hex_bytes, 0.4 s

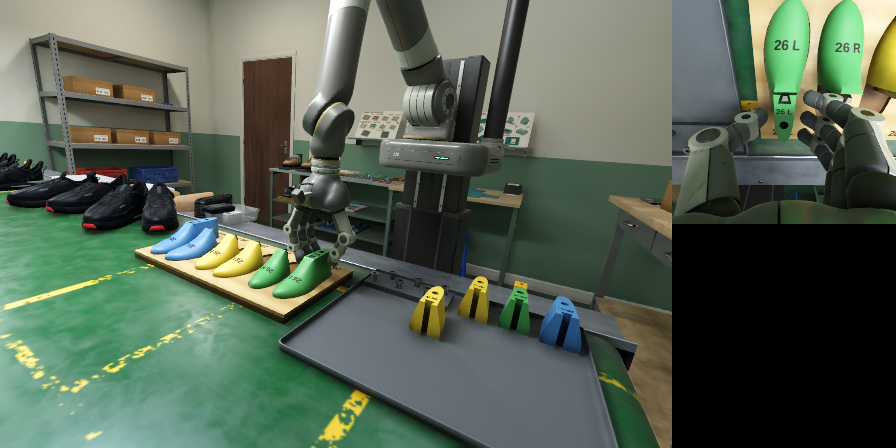R -19 240 656, -1 100 1, -84 -1 55, 45, tips 0 -35 176, 30 33 178, 0 33 178, -30 32 178. Base. Camera 317, 2 26 97, 100 -7 0

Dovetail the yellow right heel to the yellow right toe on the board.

8018017C2800800800AED80080D800800800800800800800800800800800800800
